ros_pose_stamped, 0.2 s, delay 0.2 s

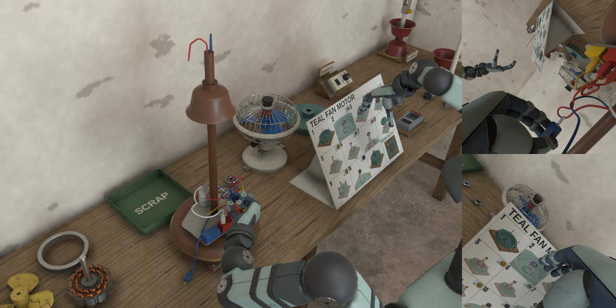R 500 -242 313, 0 0 -100, 100 0 0, 81, tips 13 -10 103, 18 89 104, 3 90 105, -11 90 102. L 513 261 265, 99 -10 2, 10 99 -5, 7, tips 13 -30 105, 20 -50 105, 6 -49 106, -8 -36 47. Camera -159 769 1060, 63 -47 -61, -60 -80 0
right_pose: {position: {x: 0.4998, y: -0.2417, z: 0.3129}, orientation: {x: -0.707, y: -0.707, z: 0.001, w: 0.001}}
right_gripper: {position: 0.0806}
right_thumb: {thumb_x: 0.0125, thumb_y: -0.0104, thumb_z: 0.1033}
right_index: {index_x: 0.0178, index_y: 0.0890, index_z: 0.1043}
right_middle: {middle_x: 0.0033, middle_y: 0.0896, middle_z: 0.1053}
right_ring: {ring_x: -0.0105, ring_y: 0.0899, ring_z: 0.1022}
left_pose: {position: {x: 0.5132, y: 0.2608, z: 0.2655}, orientation: {x: 0.020, y: 0.701, z: -0.053, w: 0.711}}
left_gripper: {position: 0.0068}
left_thumb: {thumb_x: 0.0130, thumb_y: -0.0303, thumb_z: 0.1049}
left_index: {index_x: 0.0200, index_y: -0.0502, index_z: 0.1051}
left_middle: {middle_x: 0.0056, middle_y: -0.0492, middle_z: 0.1058}
left_ring: {ring_x: -0.0081, ring_y: -0.0357, ring_z: 0.0472}

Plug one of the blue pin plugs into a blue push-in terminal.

right_pose: {position: {x: 0.4997, y: -0.2404, z: 0.3132}, orientation: {x: -0.707, y: -0.707, z: 0.001, w: 0.001}}
left_pose: {position: {x: 0.5241, y: 0.2924, z: 0.2083}, orientation: {x: 0.044, y: 0.715, z: -0.041, w: 0.696}}
left_gripper: {position: 0.0000}
left_thumb: {thumb_x: 0.0147, thumb_y: -0.0489, thumb_z: 0.0974}
left_index: {index_x: 0.0187, index_y: -0.0423, index_z: 0.1025}
left_middle: {middle_x: 0.0048, middle_y: -0.0383, middle_z: 0.1010}
left_ring: {ring_x: -0.0081, ring_y: -0.0357, ring_z: 0.0471}
